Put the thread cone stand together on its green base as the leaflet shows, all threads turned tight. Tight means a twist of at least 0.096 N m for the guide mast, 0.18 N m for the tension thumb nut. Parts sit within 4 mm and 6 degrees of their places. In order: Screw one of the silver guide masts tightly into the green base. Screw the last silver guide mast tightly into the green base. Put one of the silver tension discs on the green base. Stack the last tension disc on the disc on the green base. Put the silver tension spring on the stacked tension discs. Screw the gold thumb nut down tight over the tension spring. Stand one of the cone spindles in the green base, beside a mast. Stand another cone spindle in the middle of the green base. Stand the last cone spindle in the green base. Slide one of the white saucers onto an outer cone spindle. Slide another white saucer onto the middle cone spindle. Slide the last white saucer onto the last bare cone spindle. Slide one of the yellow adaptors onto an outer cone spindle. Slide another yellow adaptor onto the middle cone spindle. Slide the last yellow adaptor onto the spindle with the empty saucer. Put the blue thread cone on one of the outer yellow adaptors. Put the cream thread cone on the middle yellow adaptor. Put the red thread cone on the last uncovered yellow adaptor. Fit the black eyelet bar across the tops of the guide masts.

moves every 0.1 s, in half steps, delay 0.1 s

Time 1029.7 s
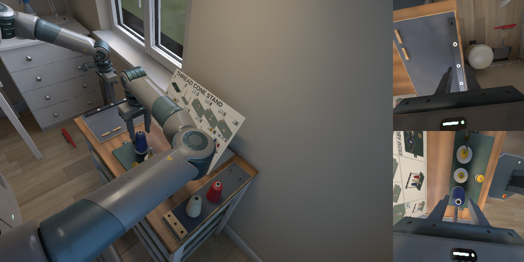C546 R468668395500600501427501432060e513604323 L416690470500600500433500574035e340591446

R549404444
R576440413
R595470392
R610496377
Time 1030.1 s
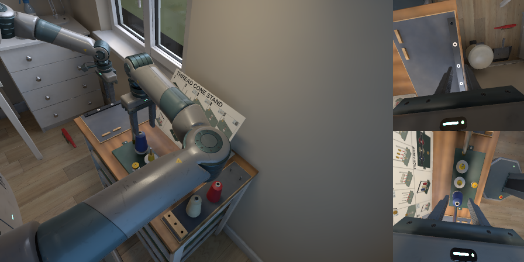C546 R476654387500600501427501432060e520594317 L416690470500600500433500574035e340591446

R613514372
R614526369
R612534371
R611534369
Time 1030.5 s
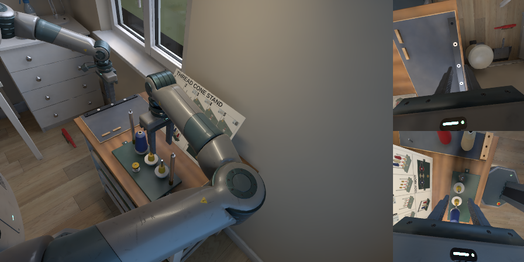C546 R494656367500600501427501432060e533596295 L416690470500600500433500574035e340591446

R611532369
R613526368
R609522370e526510348
R602522380
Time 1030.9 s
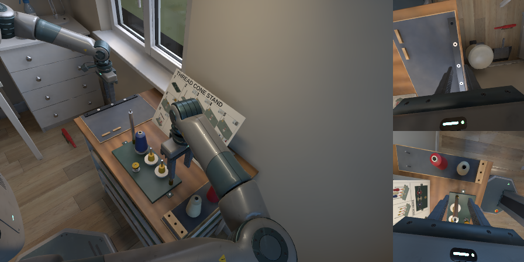C546 R511662346500600501427501432060e542600270 L416690470500600500433500574035e340591446

R587524398
R561532426
R535536456
R515528480
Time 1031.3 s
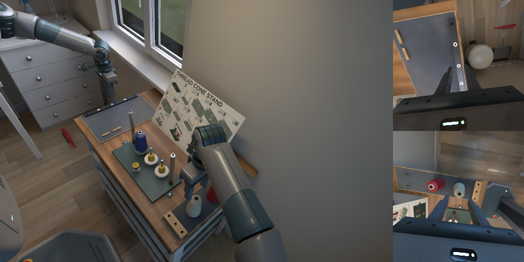C546 R524665332500600501427501432060e544602249 L416690470500600500433500574035e340591446

R504516492
hold
hold
hold
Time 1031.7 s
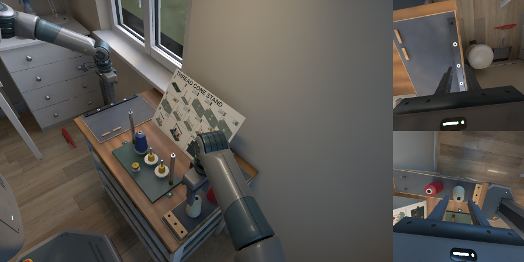C546 R526669330500600500427500432060e543603246 L416690470500600500433500574035e340591446

hold
R499516498
R499534498
R499556498
R499564498
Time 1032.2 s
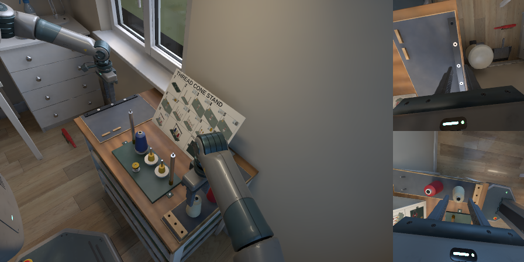C546 R526671330500600500427500432060e543605246 L416690470500600500433500574035e340591446

R499564498
R499554498
R499536498
R499518498
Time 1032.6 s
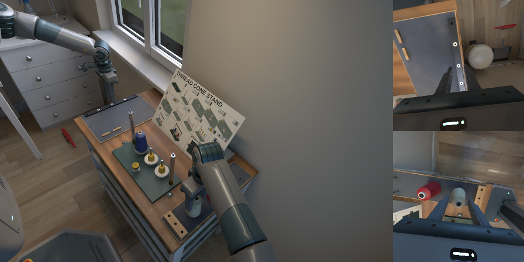C546 R526681330500600500427500432060e543610246 L416690470500600500433500574035e340591446

hold
hold
R500500497
R500500497500500500460
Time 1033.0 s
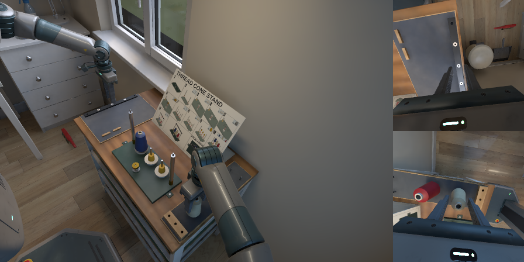C546 R526683330500600500427500432060e543611246 L416690470500600500433500574035e340591446

R500500497500500500460
R499498498500500500460
R499498498500500500490
R499498498500500500490
R499498498500500500490
hold
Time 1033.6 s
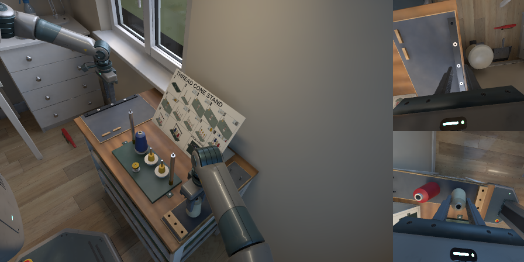C546 R526684330500600500427500432045e543611246 L416690470500600500433500574035e340591446

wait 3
R494476499
R484452501
R460422509e506458523
R431406516 Le508502501
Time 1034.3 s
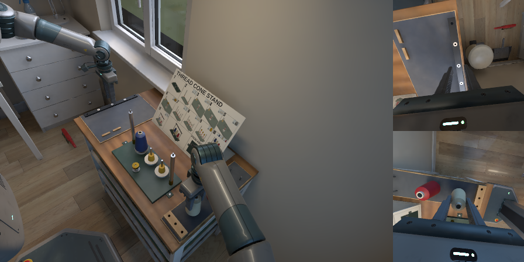C546 R525680330500600500426500432045e543610247 L416690470500600500433500574035e340591446

R404398523
R387396530500500500500
R378404539
R375414551
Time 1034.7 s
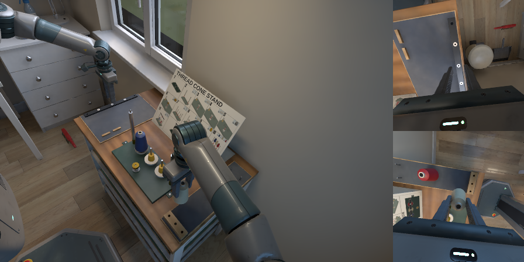C546 R512666334501600500426501432045e543602254 L416690470500600500433500574035e340591446

R378432570
R385450590
R398468613
R414482628
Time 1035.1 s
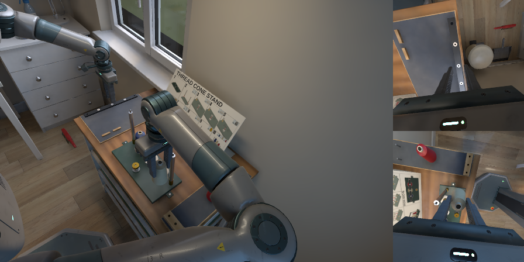C546 R491654346501600500426500432045e541595274 L416690470500600500433500574035e340591446

R437492641
R459498643
R476506634
R487514611
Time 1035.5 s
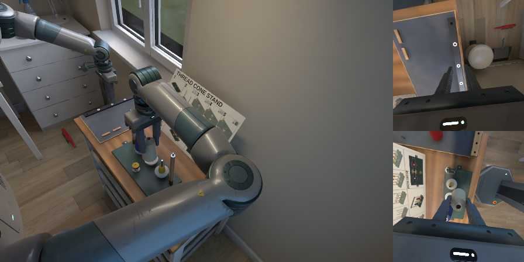C546 R481652368500600499426499432045e532594298 L416690470500600500433500574035e340591446

R495524577
R498530543
R503524518
R502514503
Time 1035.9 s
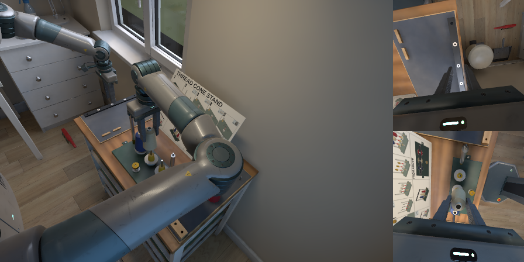C546 R480656381500600500426500432045e525595309 L416690470500600500433500574035e340591446

hold
hold
hold
R500524497
R500550497
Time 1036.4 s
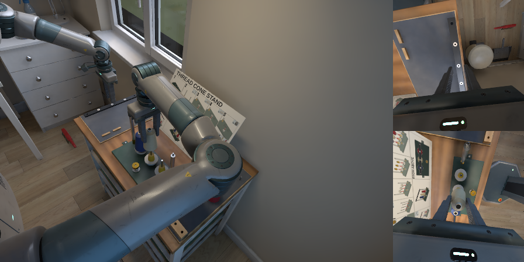C546 R480658382500600500426500432045e525597310 L416690470500600500433500574035e340591446

R500580497
R502590499
R500588497
R499574498
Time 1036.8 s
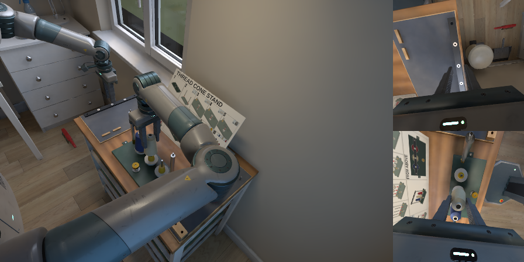C546 R480668382500600500426500432045e525603309 L416690470500600500433500574035e340591446

R499548498
hold
hold
hold
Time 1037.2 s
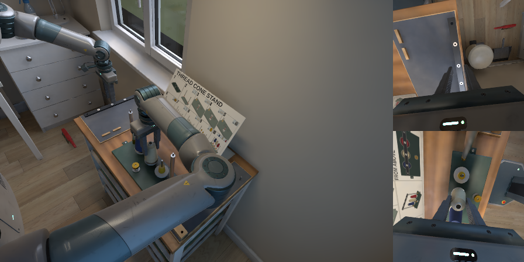C546 R480678382500600500426500432045e524609309 L416690470500600500433500574035e340591446

R500500497500500500515
hold
R500498497
hold
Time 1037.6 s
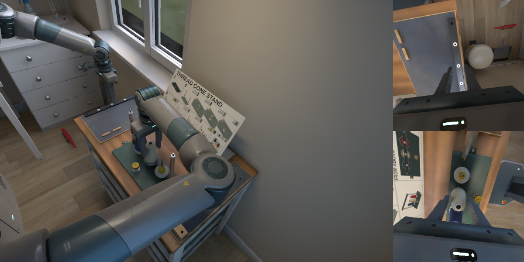C546 R480678382500600500426500432060e524609309 L416690470500600500433500574035e340591446

R499492496
R499472496
R500448497
R503412498e502446503
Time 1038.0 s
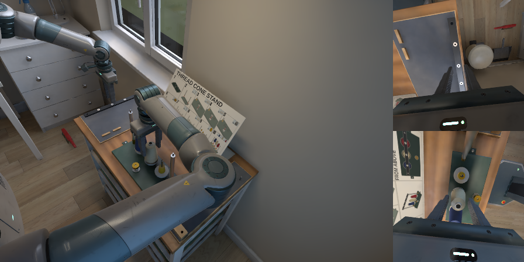C546 R480676382500600500426500432060e525608309 L416690470500600500433500574035e340591446

R508390494e506428498
R528386488
R553400482
R590428472
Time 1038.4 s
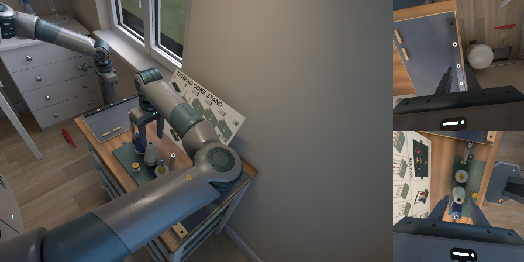C546 R482660381500600500426501432060e526598308 L416690470500600500433500574035e340591446

R621456464
R641482458
R651502454
R652518448
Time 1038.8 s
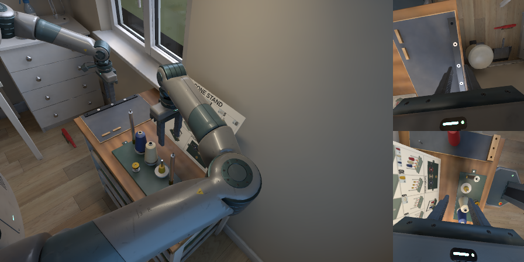C546 R501653376500600500426500432060e531593299 L416690470500600500433500574035e340591446

R649530440
R638536426
R631538411
R618538396
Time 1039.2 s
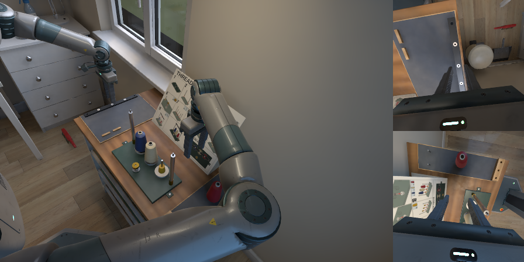C546 R524658367500600500426500432060e538596285 L416690470500600500433500574035e340591446

R606538390
R587536398
R570534415
R545532442
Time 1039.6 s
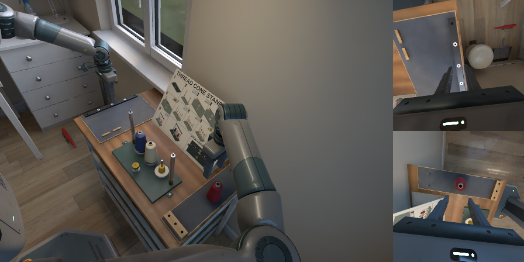C546 R541664350500600500426500432060e542600267 L416690470500600500433500574035e340591446

R526530467
R511522485
hold
hold
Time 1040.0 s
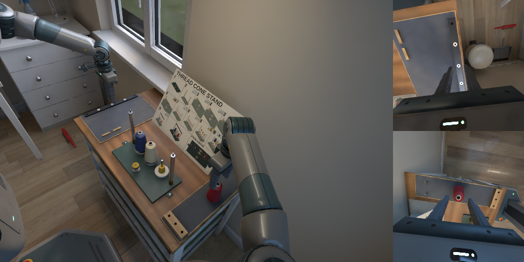C546 R545668345500600500427500432060e543603260 L416690470500600500433500574035e340591446

hold
hold
R498514497 L499516498
R498534497 L499536498
R498554497 L499550498
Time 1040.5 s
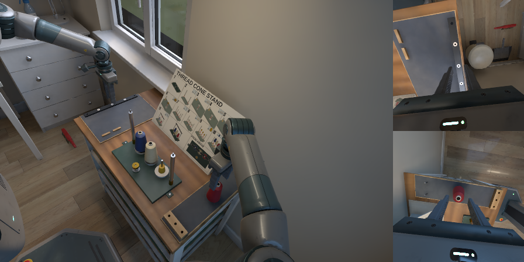C546 R546670345500600500426500432060e543603259 L416691470500600500433500574035e340591446

R499566498 L502550499e522514504
R502564499 L500536497
R500554497
R500534497 L499506498
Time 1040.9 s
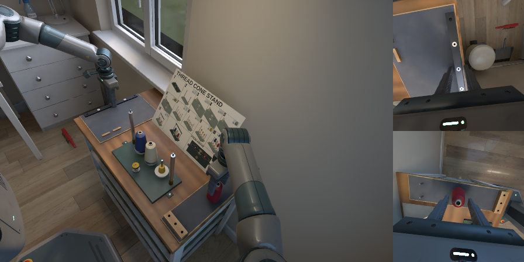C546 R546680345500600500426500432060e543608259 L416699470500600500433500574035e342594447

R498518497
R499506498
hold
hold
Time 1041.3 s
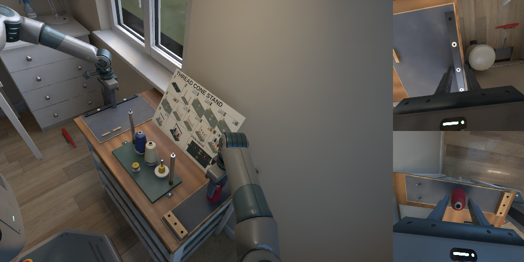C546 R546683345500600500426500432060e542610259 L416699470500600500433500574035e343594447

R499500498500500500460 L500496497500500500465
R499498498500500500460
R499498498500500500460
R500498497500500500490
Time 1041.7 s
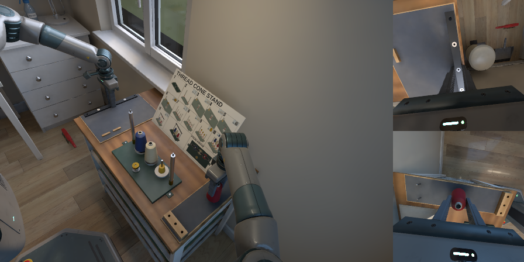C546 R546684345500600500426500432045e542611260 L416699470500600500433500574021e343594447

R500498497500500500490e500494503
R500498497500500500490
hold
hold
hold
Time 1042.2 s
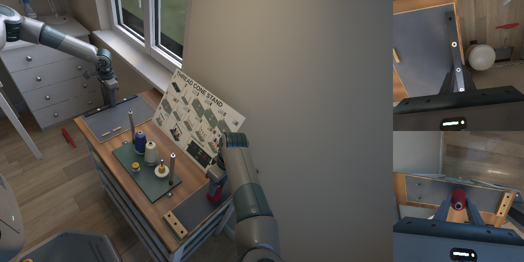C546 R546684345500600500426500432045e542610260 L416699470500600500433500574022e343594447

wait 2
R492480506
R481460515
R460438540
R437430563
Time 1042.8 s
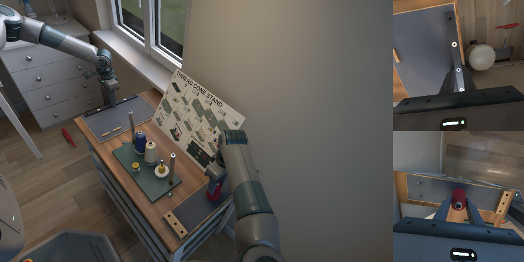C546 R544680346500600500426500432045e542609260 L416699470500600500433500574022e343594447

R416428586
R403428599
R394428600
R389428597
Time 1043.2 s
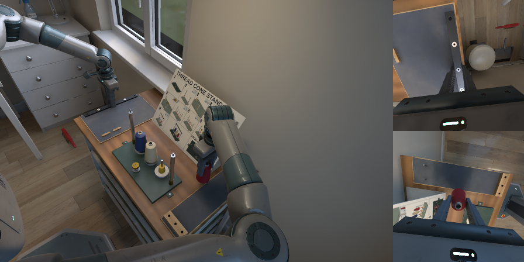C546 R534671358500600500426500432045e541604273 L416699470500600500433500574022e343594447

R383428581503500500500
R377432561
R373444525
R375460492
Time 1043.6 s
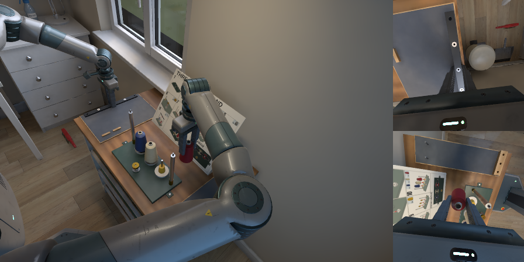C546 R513659373500600500426501432045e536598289 L416699470500600500433500574022e343594447

R389476467e493486515
R407490458
R437506466
R465516478
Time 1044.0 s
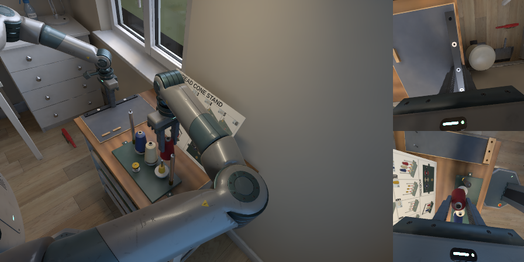C546 R496655369501600501426501432045e534595293 L416699470500600500433500574022e343594447

R485516489
hold
hold
R499500496
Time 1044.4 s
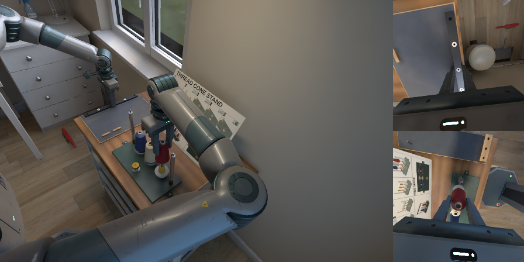C546 R493657368500600500426500432045e534597293 L416699470500600500433500574022e343594447

hold
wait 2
R500524497
R499550498
R499580498
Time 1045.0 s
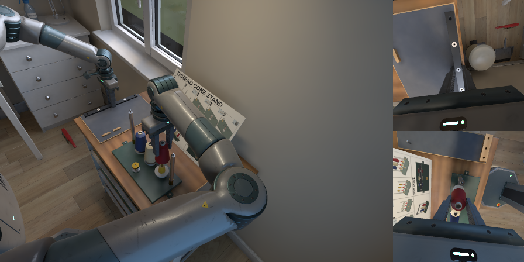C546 R493659368500600500426500432045e534597293 L416699470500600500433500574022e343594447

R499590498
R500588497
R500574497
R500546497
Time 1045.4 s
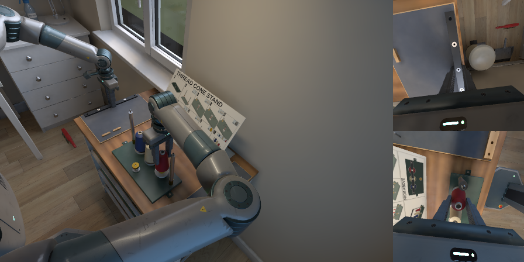C546 R493673368500600500426500432045e534605293 L416699470500600500433500574022e343594447

hold
R499506498
hold
hold
R500500497500500500516 L504476492500504500500
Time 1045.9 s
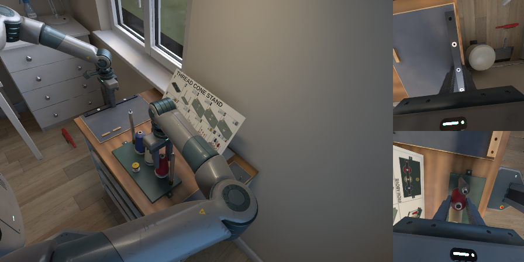C546 R493678368500600500426500432045e534609293 L416699470500600500433500574022e343594447

R500494497 L513452484500510500500
R500476497 L531424461500520500500
R499450496 L551410437500530500500
R501418494 L571404416500542500500
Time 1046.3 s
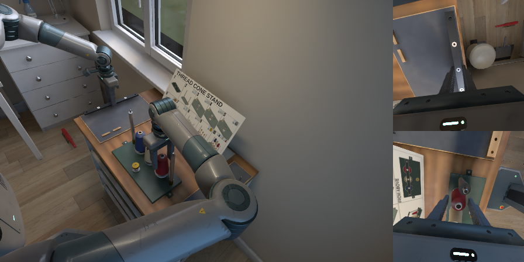C546 R493677368500600500426500432061e534609293 L418694469500600500436500577022e342592447

R503396491 L582404404500548500500e561454504
R518386477 L587408398500556500500e573452503
R536390460 L591410395500558500500e579452501
R559408434 L591412393498562501500e587454498
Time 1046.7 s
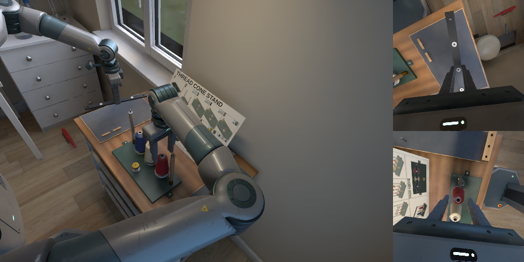C546 R494663367500600501426501432061e535600292 L430679455500600501457500590022e349585447

R578426412500496500500 L594412393498564501500e591454495
R589446394500476500500 L594412393498566501500e598452490
R592462384500452500500 L595412392500568500500e602450485
R587482376497424500500 L594412393500568500500
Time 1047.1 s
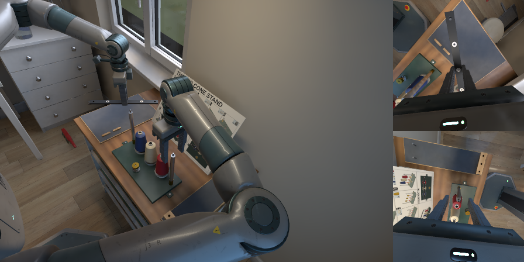C546 R504650355500600501428501430061e540593278 L445665439500600500490500600022e362577446

R579498372497408500500 L595412395500568500500
R567512375497406500500 L594414393500566500500
R556520385499416498500 L593418392500564500500e611456464
R542522410500436500500 L589426382500562500500e612458458
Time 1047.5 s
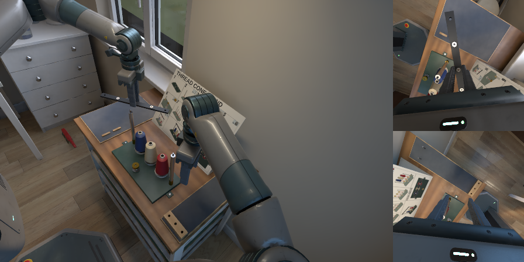C546 R518648336500600501465501406061e543594256 L460652422500600500528500596022e379570443

R526522436500458500500 L581438375500560500500e612464454
R512516465498476501500 L569458364499554498500e608472452
L557478361499550498500e602482451
R499502496 L542496371497540500500e591494456
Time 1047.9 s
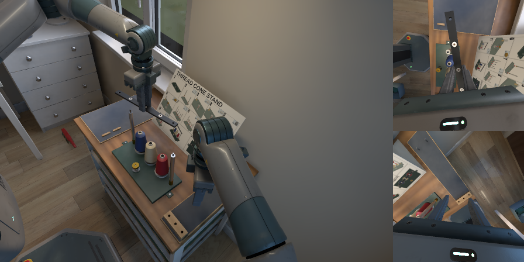C546 R523652324500600501494501400061e543597242 L474641403500600501558499582022e396563436

R499500498499500498500 L528510390497532500500e576500462
R497498500 L516520425e553510475
L506526457499510498500
L501522480
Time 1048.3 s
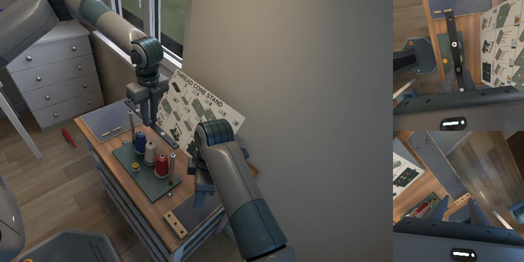C546 R524653323500600500496500400061e543597241 L480642384500600500573500569022e409561429

L498512494500502500500
hold
hold
L497498500
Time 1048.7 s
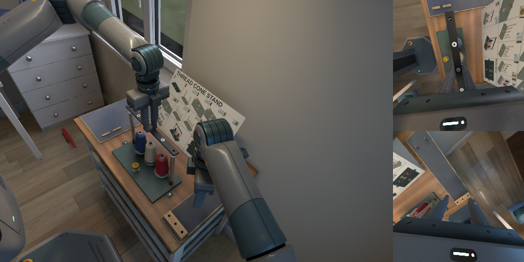C546 R524653323500600500496500400061e543597241 L480645382500600500574500567022e411563428

hold
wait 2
L494500502
R497498502
hold
